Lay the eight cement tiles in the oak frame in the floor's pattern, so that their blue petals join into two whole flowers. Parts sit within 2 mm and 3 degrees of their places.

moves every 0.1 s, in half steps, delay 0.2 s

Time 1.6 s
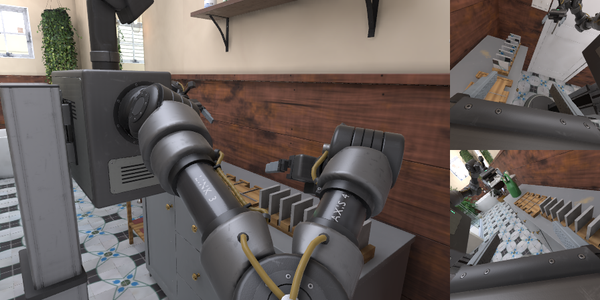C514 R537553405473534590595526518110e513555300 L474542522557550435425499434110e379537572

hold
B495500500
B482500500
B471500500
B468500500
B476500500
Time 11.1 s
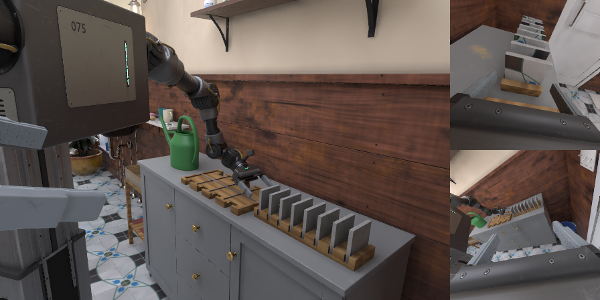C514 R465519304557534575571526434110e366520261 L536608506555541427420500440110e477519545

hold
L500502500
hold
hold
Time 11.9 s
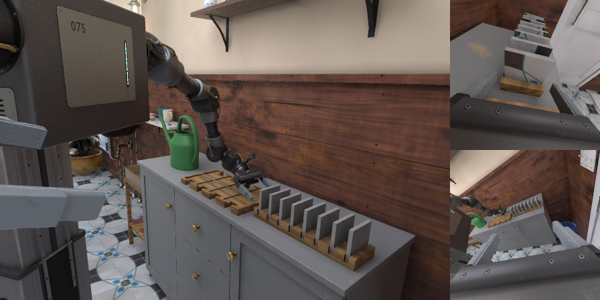C514 R464519304557534575571526434110e366520261 L538611502555541427420500440110e479523543

L510508488
hold
hold
hold
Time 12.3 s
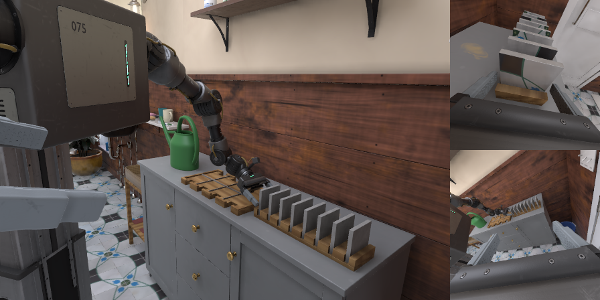C514 R465519304557534575571526434110e366520261 L541612499555541428420500439110e480524541

L500500500500500500460
L500500500500500500460
L500500500500500500460
L498500500500500500460
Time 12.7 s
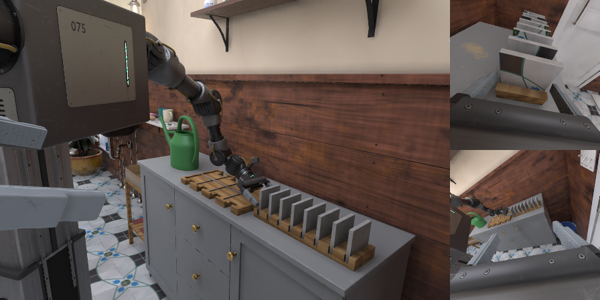C514 R465519304557534575571526434110e366520261 L541612499555541428420500439106e480524541

L500498500500500500490
L500498500500500500490
L500496500500500500490
L500486500
L500474500
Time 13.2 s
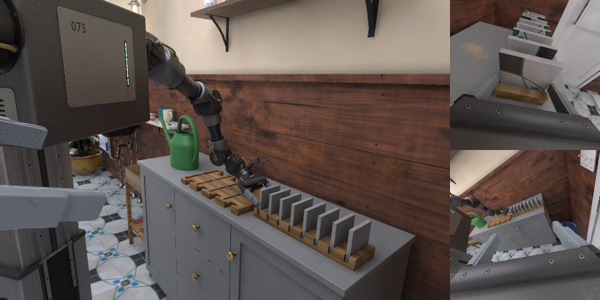C514 R465519304557534575571526434110e366520261 L541612499555542428420500439099e480524541

L498462500
L498456502
L496460510506502504500
L491468518512502508500
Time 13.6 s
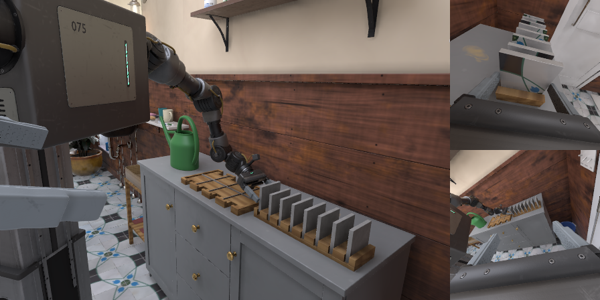C514 R465519304557534575571526434110e366520261 L541607499555542428421500439099e480517545

L483474531517500513500
L476480543521500517500
L470482559525502519500
L463484572527502523500
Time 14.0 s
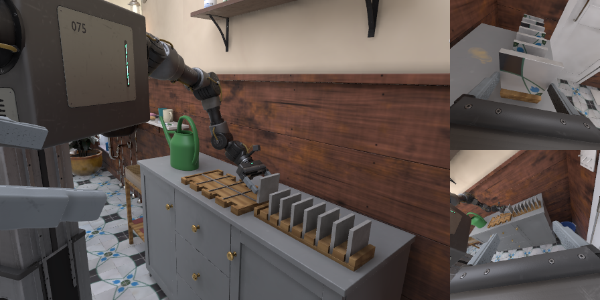C514 R465519304557534575571526434110e366520261 L538601505551553433420500439099e476502551

L459488578527502523500
L459490580527500523500
L459494582529500525500
L457496586529502525500
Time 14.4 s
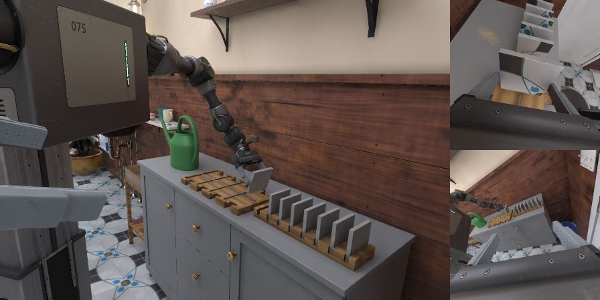C514 R465519304557534575571526434110e366520261 L530598520540573445420499440099e467490557

L457500588529502523500
L457502586529500523500
L459504584529500525500
L461504582531500525500
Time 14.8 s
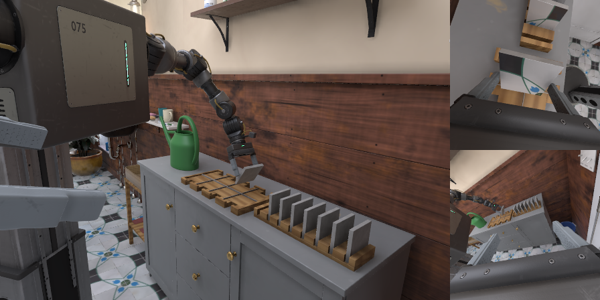C514 R465519304557534575571526434110e366520261 L521598538526589462419498441099e462486558

L463506578531502523500
L465508571529502523500
L469512565529500523500
L472514559531500525500
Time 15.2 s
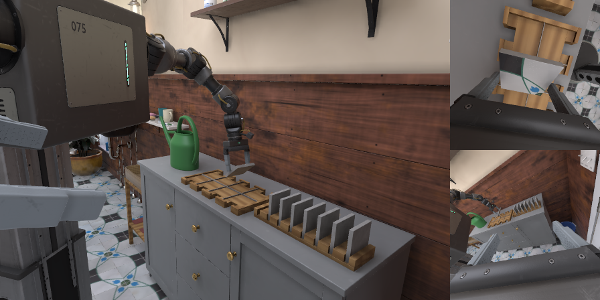C514 R465519304557534575571526434110e366520261 L512599555509598483419497441099e463486558

L476514553531500525500
L480516547529500523500
L484518541529500521500
L485520533527502521500
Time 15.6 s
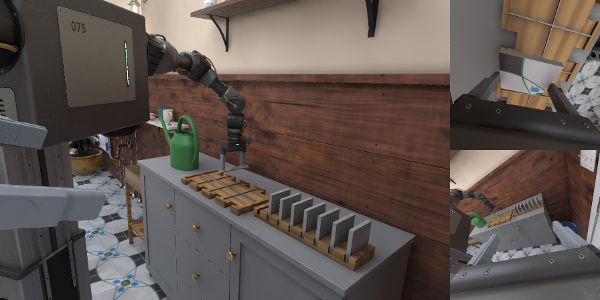C514 R465519304557534575571526434110e366520261 L506602567491600504420495440099e470490556

L489522524523502519500e549530476
L493524516519500515500e549526474
L498524510514500507500e535524481
L498522504508500504500
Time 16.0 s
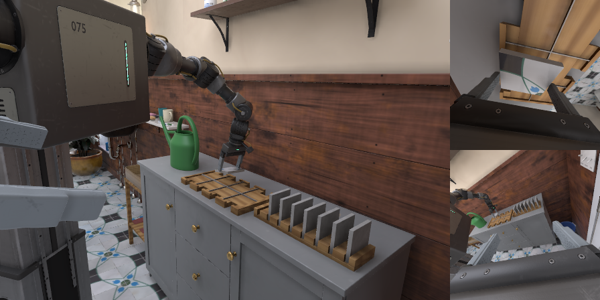C514 R465519304557534575571526434110e366520261 L503606574477595521420494440099e479496551

L498514502504500502500
L500506500
hold
hold
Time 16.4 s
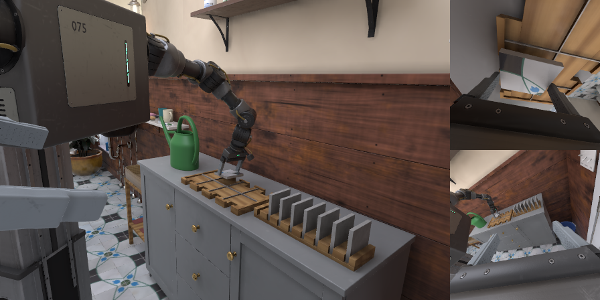C514 R465519304557534575571526434110e366520261 L503611575474593527420495440099e482499549

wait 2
L500500500
L498506500
L498510498
L500510498498500500500
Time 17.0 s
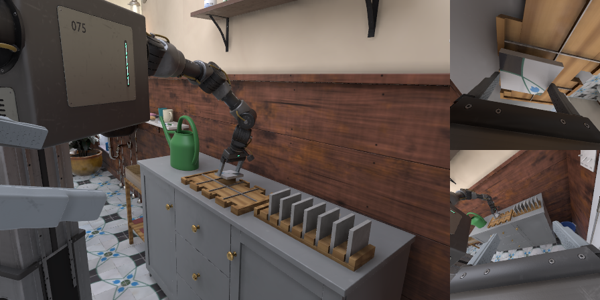C514 R465519304557534575571526434110e366520261 L503611575474593527420495440099e483500548

L500508498
L498508498
L498510498
L500510500
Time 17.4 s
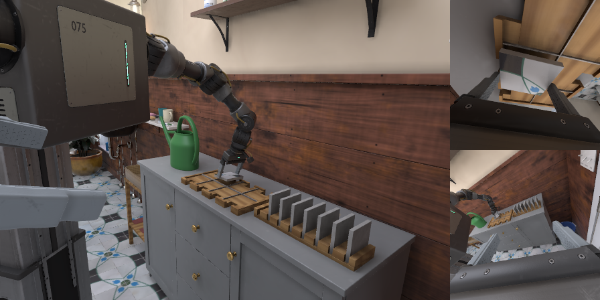C514 R465519304557534575571526434110e366520261 L503614575474593526420494440099e483501548

L500508500500500498500
L500506502
L500502506
L500502506502500500500
